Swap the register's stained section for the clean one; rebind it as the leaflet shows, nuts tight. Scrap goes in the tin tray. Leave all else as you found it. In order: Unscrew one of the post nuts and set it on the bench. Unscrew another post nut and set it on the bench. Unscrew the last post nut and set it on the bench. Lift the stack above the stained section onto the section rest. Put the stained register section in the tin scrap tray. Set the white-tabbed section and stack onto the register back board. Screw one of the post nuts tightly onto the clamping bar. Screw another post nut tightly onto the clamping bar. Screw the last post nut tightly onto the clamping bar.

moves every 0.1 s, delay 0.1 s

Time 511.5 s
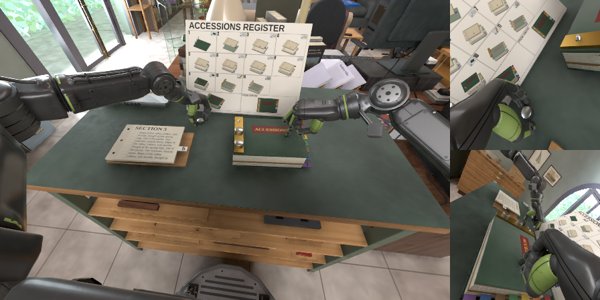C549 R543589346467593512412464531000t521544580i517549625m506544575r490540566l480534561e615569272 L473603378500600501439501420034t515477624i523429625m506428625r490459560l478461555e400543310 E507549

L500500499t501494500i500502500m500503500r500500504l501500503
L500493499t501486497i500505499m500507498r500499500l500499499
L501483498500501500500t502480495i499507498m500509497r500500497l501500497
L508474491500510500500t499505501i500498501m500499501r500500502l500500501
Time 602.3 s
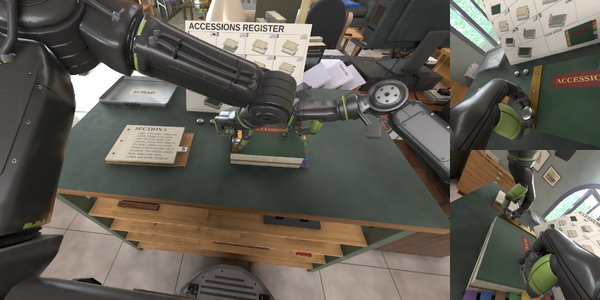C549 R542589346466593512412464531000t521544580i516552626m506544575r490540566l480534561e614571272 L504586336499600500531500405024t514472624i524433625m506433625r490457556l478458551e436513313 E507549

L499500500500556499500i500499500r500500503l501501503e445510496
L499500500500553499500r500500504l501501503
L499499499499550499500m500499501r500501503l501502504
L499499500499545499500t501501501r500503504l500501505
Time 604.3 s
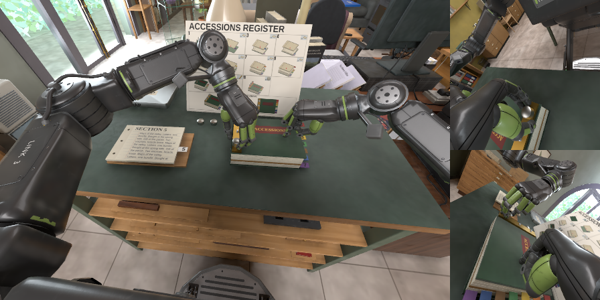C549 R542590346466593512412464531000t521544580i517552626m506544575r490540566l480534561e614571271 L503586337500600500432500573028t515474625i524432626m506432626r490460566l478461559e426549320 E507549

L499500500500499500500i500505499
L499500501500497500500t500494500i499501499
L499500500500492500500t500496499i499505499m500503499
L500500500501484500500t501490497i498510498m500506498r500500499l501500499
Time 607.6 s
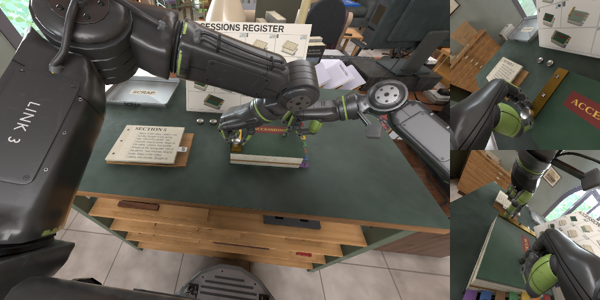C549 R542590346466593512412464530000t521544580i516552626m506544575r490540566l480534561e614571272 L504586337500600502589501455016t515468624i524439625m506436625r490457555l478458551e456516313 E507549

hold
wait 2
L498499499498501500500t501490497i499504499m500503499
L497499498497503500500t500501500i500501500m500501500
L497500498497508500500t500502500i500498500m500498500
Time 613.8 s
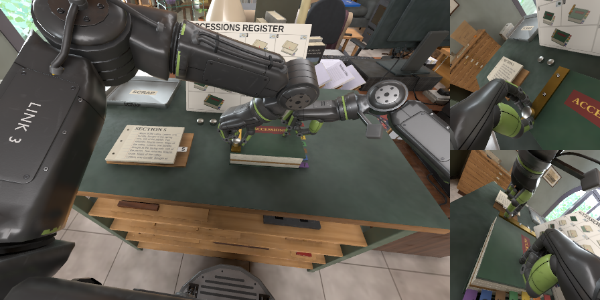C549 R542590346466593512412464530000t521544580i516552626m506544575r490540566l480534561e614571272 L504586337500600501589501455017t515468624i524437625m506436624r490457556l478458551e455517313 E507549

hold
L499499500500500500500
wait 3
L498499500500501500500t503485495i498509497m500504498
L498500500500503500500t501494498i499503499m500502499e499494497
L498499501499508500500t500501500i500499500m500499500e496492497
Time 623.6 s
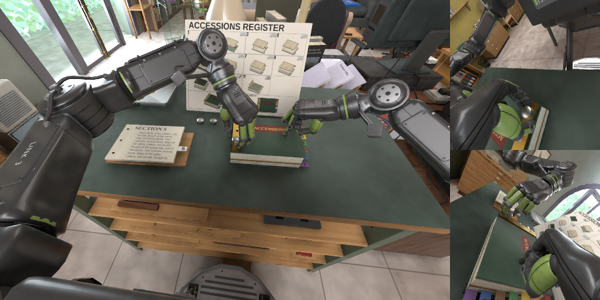C549 R542589346466593512412464530000t521544580i516552626m506544575r490540566l480534561e614570272 L503585337500600500432500573028t515474625i523432626m506432626r490460565l479461559e427550320 E507549

Lt500494500i500505500m501501500r500500501
hold
L500500500500499500500t500495500i500506500
L500500500500497500500t500495500i500500499
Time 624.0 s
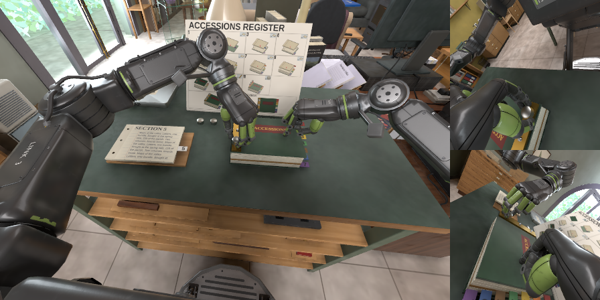C549 R542589346466593512412464531000t521544580i516552626m506544575r490540566l480534561e614571272 L503585337500600500432500573021t515469625i524435626m507432626r490460566l479461559e427550320 E507549

L499500500500492500500t500497500
L499499500500484500500t500494498i499505499m499504499r500500499e483497496
L500499499501468500500t501488495i499510498m499508497r500500497l500500498
L500500498501453500500l501500497
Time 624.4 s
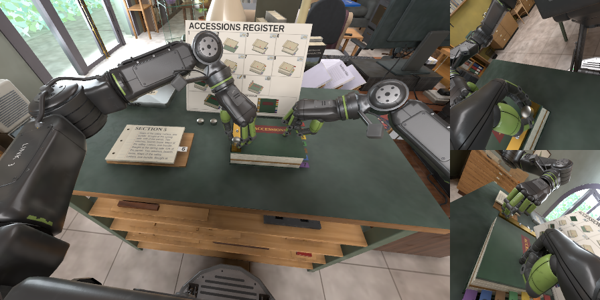C549 R542590346466593512412464531000t521544580i516552626m506544575r490540566l480534561e614571271 L503586337499600500414499552018t515467624i524436626m506434625r490460565l479461559e419550319 E507549

L500499498500450500500t502487496r500500497e463484486
L500499499500453500500t502486495i498509497r500500497l501499497
L500499499500455500500t503484495i498510497m500506498r500500497e481475489
L500499499500457499500t503483494m500507498r500500497l500500498
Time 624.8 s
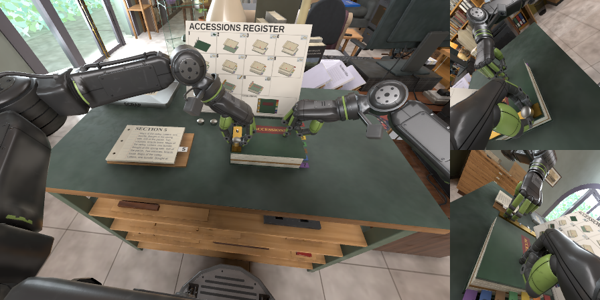C549 R543590346466593512412464531000t521544580i516552626m506544575r490540566l480534561e614571272 L503586337499600500401499483016t515467624i524437625m506435625r490460561l479460555e407541314 E507549

L501499500500458499500r500500497l500500498
L501499500500459500500l500500498e508475499
L501500500500459500500
L501500500500456500500i497511497r500499498l500499499
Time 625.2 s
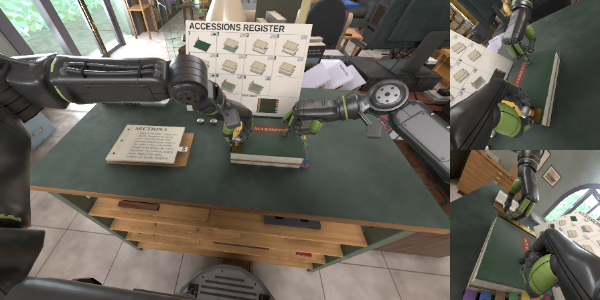C549 R543590346466593512412464531000t521544580i516552626m506544575r490540566l480534561e614571272 L503586337500600500429500429016t516466624i525437625m506435625r490460558l479460553e409532313 E507549

L500500501500451500500e535481508
L500500501500446501500
L500500501500444501500t500484495r499499499l500499499
L500500502500444500500
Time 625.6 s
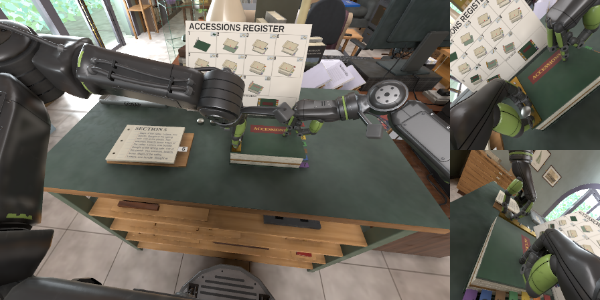C549 R542590346466593512412464531000t521544580i516553626m506544575r490540566l480534561e614571272 L504586337500600500488500401016t517466624i524436626m506436625r490459557l479459552e422526316 E507549

L499500502500443500500e553495504
L499500501500444501500t500482494m501504498r500498499e552483496
L499500500500444501500e550476489
L498499500500449501500e543476485
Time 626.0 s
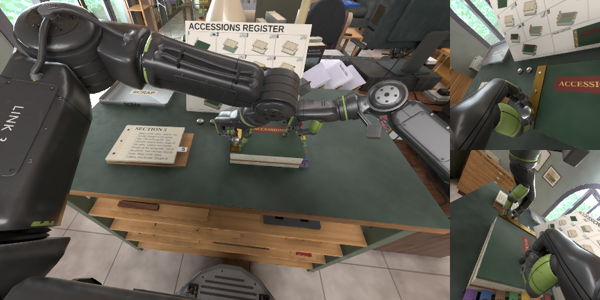C549 R542590346466593512412464531000t521544580i516553626m506544575r490540566l480534561e614571272 L504586337500600501573500432016t515467624i524437626m506436625r490457556l478459551e449519315 E507549

L498498500500470500500e526483488
L498497500500490500500
Le502495497
hold
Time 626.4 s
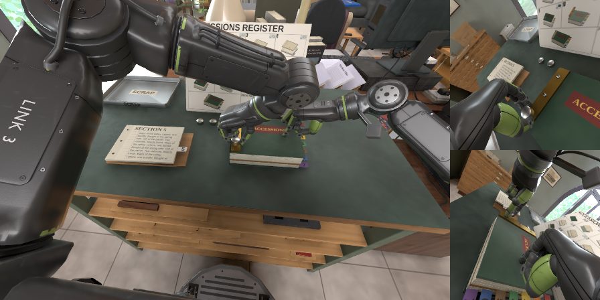C549 R542589346466593512412464530000t521544580i516553626m506544575r490540566l480534561e614571272 L504585337500600501589501455016t514467624i524437626m506435625r490457556l478459551e456514312 E507549

hold
R500500499 L496492502499504500500
R500490499 L492487506499511500500
R499487499 L486490512499523499500t503485495i499509497
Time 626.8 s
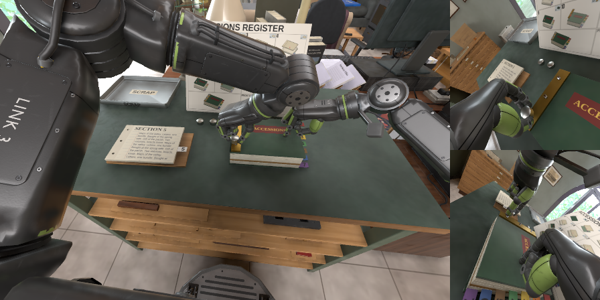C549 R542588346467594511411466531000t521544580i517548625m506544575r490540566l480534561e614570272 L502582338499600500586501448016t513467624i524437626m506434625r490457556l478459551e453512311 E507549

R499487498 L480497517499535499500t503489497i499507498m500504499l500499500
R500490498500503500500 L477501521500540499500t503488496i499508497e451497500
R503492498498507501500 L479503523500541499500t503486495i498509497m500505498e450501498
R510495497496517501500 L486506526500540500500t503484495i498510497m500506498e454510500
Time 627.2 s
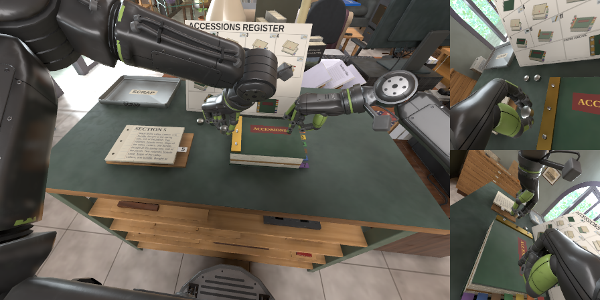C549 R543584345467594511413466536000t521544580i517547624m506544575r490540566l480534561e615568271 L494583347500600500545500411016t514467624i524437625m506434625r490457556l478458551e433511311 E507549

R517498496494528502500 L492511528500538500500t503483494m500507497e461517501
R522499496493535503500 L497514528500533499500m500507498e471519502
R524501495492538503500 L501514526501529499500i497511496e480520504
R524500495492540503500 L503514526501527499500e486520505
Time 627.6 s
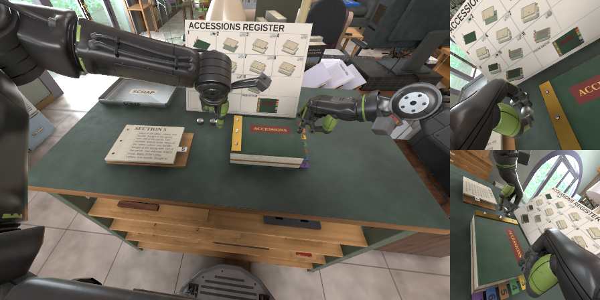C549 R553584344471594517441469575000t521544580i517547624m506544575r490540566l480534561e623563258 L492588359499600500496500400016t515466624i524437626m506434625r490457556l478458551e420519312 E507549

R523500495492541503500 L504515526500526499500e490520505
R523501496492541503500 L504515526500526499500e494521506
R523501497492540503500 L503515525500526499500e496522506
R520505498493536503500 L503515523500523499500e499521506
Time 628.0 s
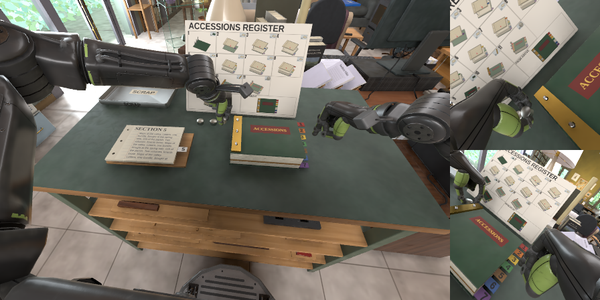C549 R563585342478595521496478597000t521544580i517547624m506544575r490540566l480534561e626559252 L494595371499600500458499409016t515466624i524437625m506434625r490457556l478458551e417527314 E507549

R513510498495529502500 L503516519500519498500e501521506
R503516498497517501500 L502513510500512498500
R495519499498506500500 L500510503501505499500
R492519500 L499508499501502500500t503487496i498510497m500505498
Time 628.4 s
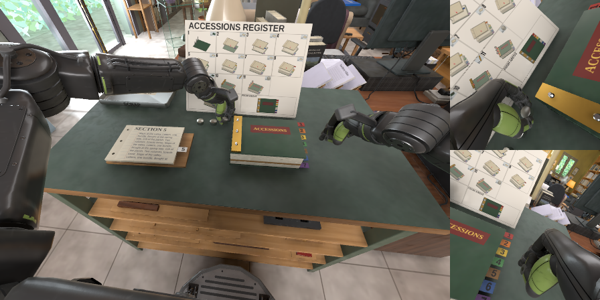C549 R566591342481596522523483596000t521544580i517547624m506544575r490540566l480534561e624562254 L495601376500600500441500419016t515466624i524437625m506434625r490457556l478458551e418534316 E507549

R493517500 L499508498500502500500t503489497i499509498m500504499
R496510499
R498503499 L499502499t502488496
Lt502485495i498509497m500505498
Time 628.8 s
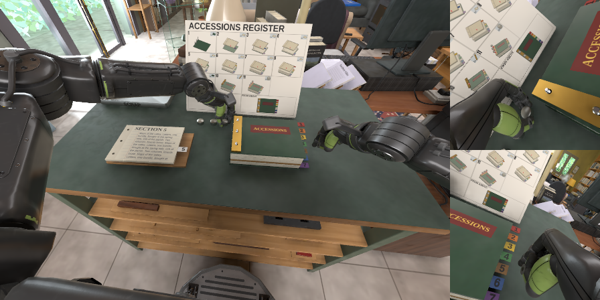C549 R564596342481596521523483596000t521544580i517547624m506544575r490540566l480534561e624564256 L495603376500600501439500420016t515467624i524437626m506435625r490457556l478458551e418535316 E507549

Lt502483494i498510496
L499499499500500500500m500506497
Lt503483494
Lm500506498
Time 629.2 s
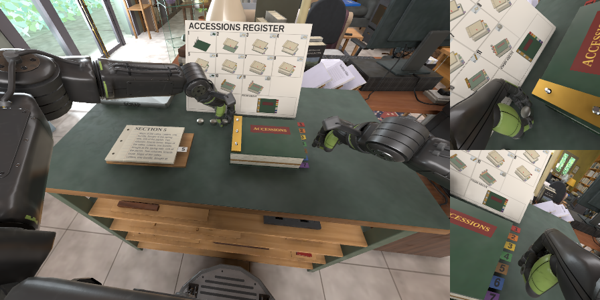C549 R564597342481596521523483596000t521544580i517547624m506544575r490540566l480534561e624564255 L495603376500600501439501421016t515467624i524437625m506435625r490457556l478458551e417535316 E507549

hold
Lt502486495i498509497m500505498
L500500499t501494498i499504499m500502499
L500501499t500501500i500499500m500499500
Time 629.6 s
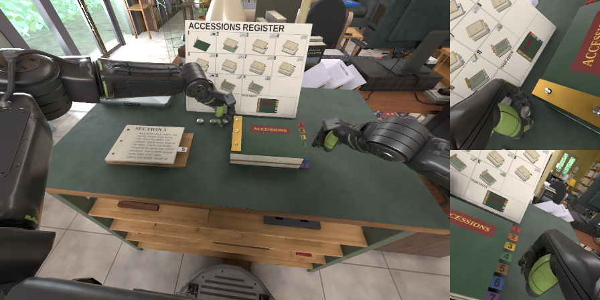C549 R564596342481596521523483596000t521544580i517547624m506544575r490540566l480534561e624564255 L495603376500600501439501421016t515467624i524437625m506435625r490457556l478458551e417535316 E507549

Lt500503500i500497500m500497500
Lt500504500i500495500m500495500
Lt500511500i500491500m500492500r500501504l501502502
L499501499t500513500i500491500l500501503
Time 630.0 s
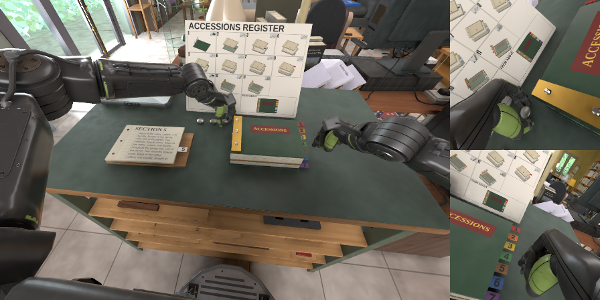C549 R564596342481596521523483596000t521544580i517547624m506544575r490540566l480534561e624564256 L495603376500600501439501421026t515471623i524432625m506429625r490457557l478458551e417535316 E507549

Lt500512501i499492500m500499500r500502507l501502505
Lt501509501i499495500l500501503
Lt501504501i499496501m500499501r500501506l501502505
L498499499t500497500i500501500m500499500r500500502l500501503
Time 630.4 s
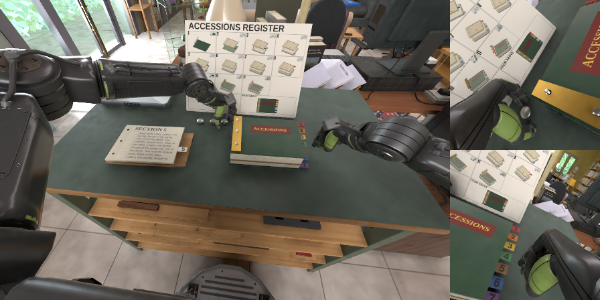C549 R564596342481596521523483596000t521544580i517547624m506544575r490540566l480534561e624564256 L495603376500600501439501421040t515481624i523424625m506427625r490459563l478460556e417535316 E507549

L498491498t500495500i500503500l501500501
L499480498499499500500r500500498l500499499
L497475490497494494500r500500498
L494477479495488486500t500502500i501501500m500501500r500500502l500500502
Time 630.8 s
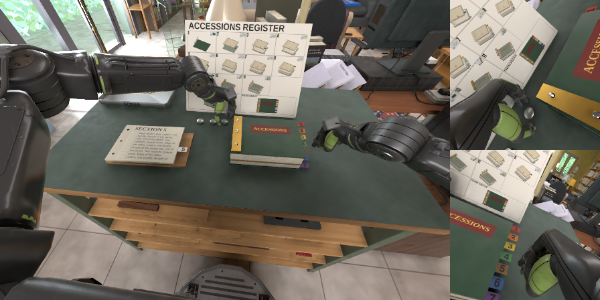C549 R564597342481596521523484596000t521544580i517547624m506544575r490540566l480534561e623564255 L495596374503600498442501418035t515476624i523427625m506426625r490459564l479460557e415533315 E507549

L490485470493484480500r500500502l500500502e465497484
L489492466491481477500i500501500
L489497465489480476500
L490498464489480476500
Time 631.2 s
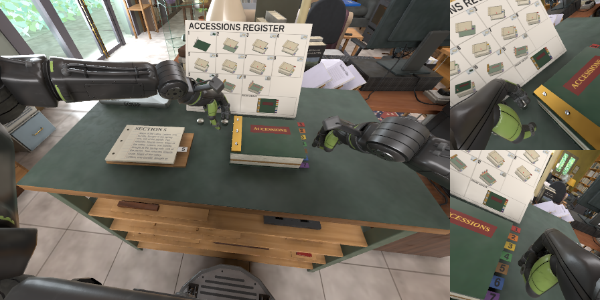C549 R564596342481596521523483596000t521544580i517547624m506544575r490540566l480534561e624564256 L492592360537593492468505406037t515479624i524428625m506427625r490459566l478460559e399534307 E507549

L492498468491482479500
L494498473493485482500l501501500
L496499483495491489500
L498499494497497496500
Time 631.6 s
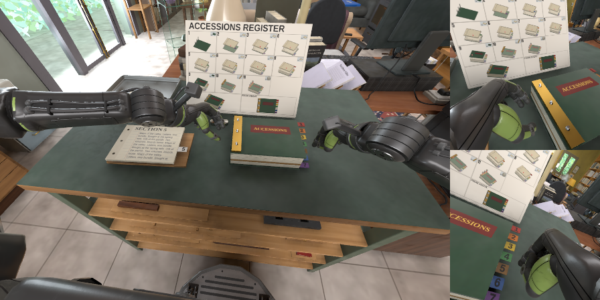C549 R564596342481596521523483596000t521544580i517547624m506544575r490540566l480534561e624564256 L490591349561579494489500401037t515479624i523428625m506427625r490459566l479461560e388542300 E507549

L500499499
hold
hold
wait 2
L500500498
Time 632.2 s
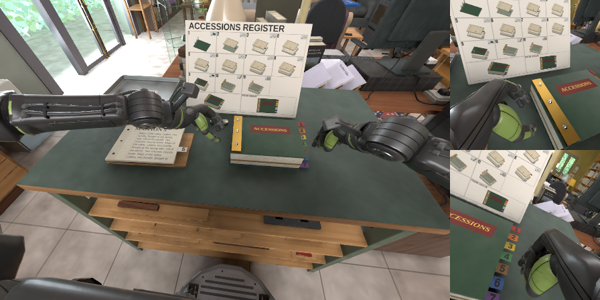C549 R564596342481596521523483596000t521544580i517547624m506544575r490540566l480534561e624564256 L490591349561579493489499401037t515479624i523428625m506427625r490460566l479461559e388542300 E507549

hold
L500499499
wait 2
Li500499500m500501500
Lt500506502i499492502m500508497
Lt500515502i497484502m499518483
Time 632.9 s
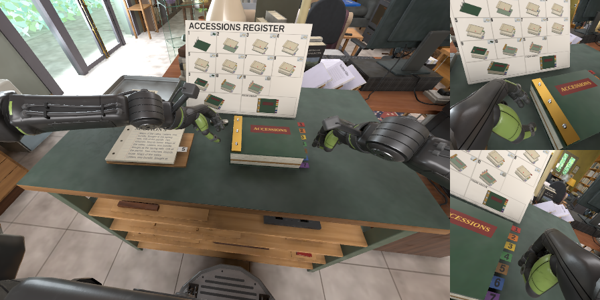C549 R564596342481596521523483596000t521544580i517547624m506544575r490540566l480534561e624564256 L490591349561579493489499401037t515479624i523427625m506428625r490460566l479461559e388542300 E507549

Lt500524500i494474500m499527464
Lt500525498i494479498m500519458
Lt500518497i495488497m501509473
Lt500510498i497493498m501500487
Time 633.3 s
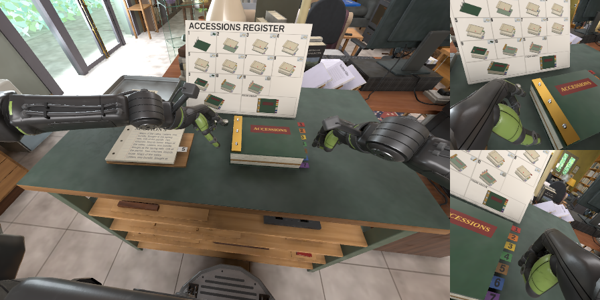C549 R564596342481596521523483596000t521544580i517547624m506544575r490540566l480534561e624564256 L490591349561579493489499401059t515502625i518401626m505455589r490460566l479461559e388542300 E507549

Lm501500494
hold
Lt500498501i499502501m500501498
L501502499t500493501i500505501
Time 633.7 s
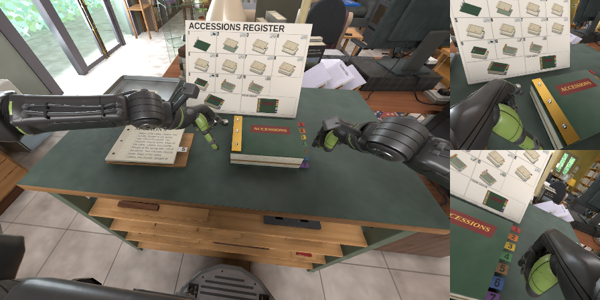C549 R564596342481596521523483596000t521544580i517547624m506544575r490540566l480534561e624564256 L490591349561579493489499401071t515512623i515397624m507456575r490460566l479461559e388542300 E507549

L504505498t500493502i500503501m500500499r500500499l500499499
L506507498t500497501i500499500m499500500r500500501l500499500
L506507499t500499501i500503501m500500499r500501500
L506508499m500500499r500500499l500500499
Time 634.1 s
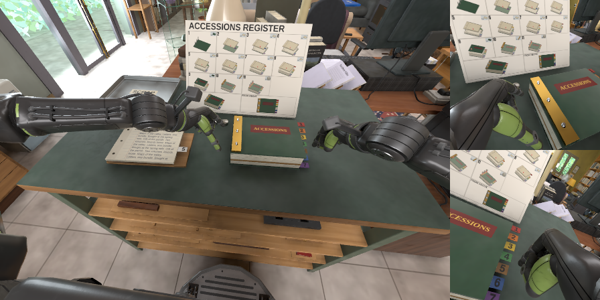C549 R564596342481596521523483596000t521544580i517547624m506544575r490540566l480534561e624564256 L492594349561579493489499401063t515506625i515399625m506456574r490460566l479460559e389544302 E507549

L505507498m500500498r500500497l500500498
L503504498m500500498l500500498
Lm500500498
L500499499l500500499
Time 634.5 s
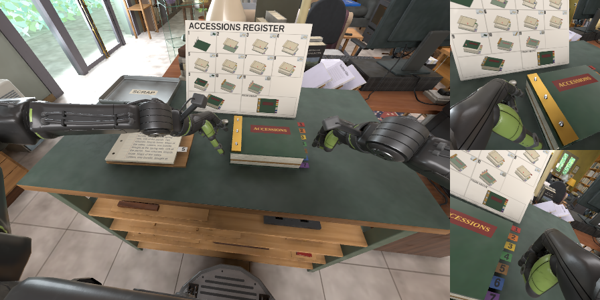C549 R564596342481596521523483596000t521544580i517547624m506544575r490540566l480534561e624564256 L494597349561579493489499401061t515506625i515404626m506456572r490460564l479460557e391545303 E507549

Lm500500499r500499499
hold
hold
L500499499
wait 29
R494501499 L504501499501500500500
R489502498501500501500 L509503498502500500500
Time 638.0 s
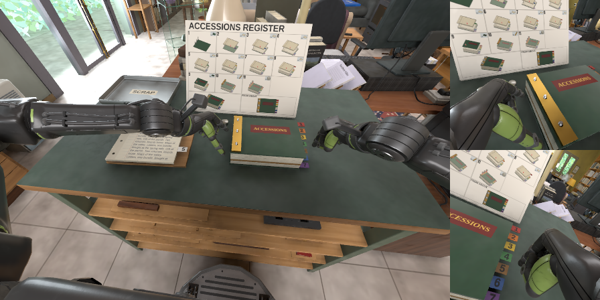C549 R563597342481596521523483596000t521544580i517547624m506544575r490540566l480534561e623564256 L495597349561579493489499401061t515506625i515404626m506456571r490459562l479460557e391546303 E507549

R489502498 L509502498e507501506
R491501498 L508500498500499500500e508497506
R492500498 L507498498500498500500e506498505
R494499498 L506498498499498500500e505501504
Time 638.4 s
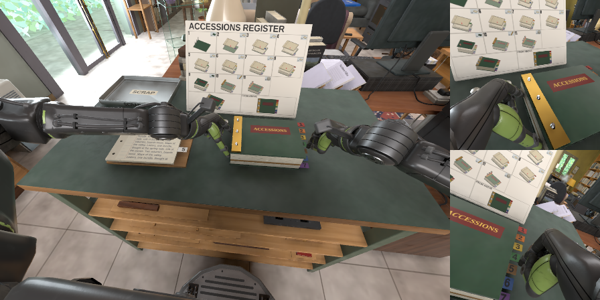C549 R560598342481596522523483596000t521544580i517548624m506544575r490540566l480534561e622566258 L499598348561579495491500400061t514506625i514404626m506456571r490459562l479460557e394546306 E507549

R494498498 Lt501499500
L503499498
hold
R495499500
L503499498
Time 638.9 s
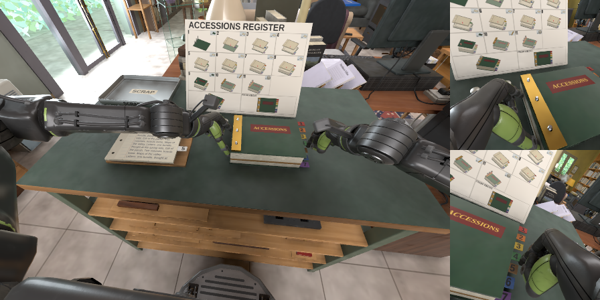C549 R560597342481596522524483596000t521544580i517549625m506544575r490540566l480534561e622566259 L499597348561579495492499400062t511507624i513403626m506456571r490459562l479460557e395545306 E507549

R493499498 L506499497499499500500
R490499497 L509498496498498500500
R488499496 L512498496497496499500
R486499496 L513498496496495499500
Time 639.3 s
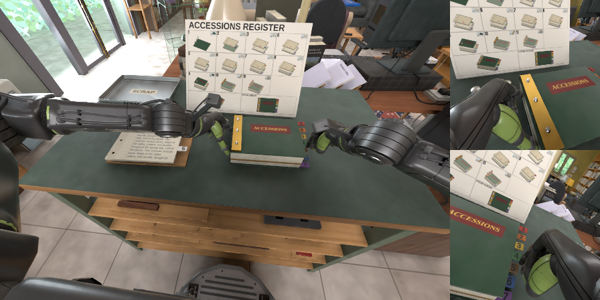C549 R559597341482596522524483595000t521544580i517551625m506544575r490540566l480534561e622566259 L500596348560580495496497400062t506506623i512403626m506456571r490459562l479460557e396545307 E507549

R484499496 L515498495496495499500
R483499496 L516498494496496499500
R483499496 L515499494498498499500
hold
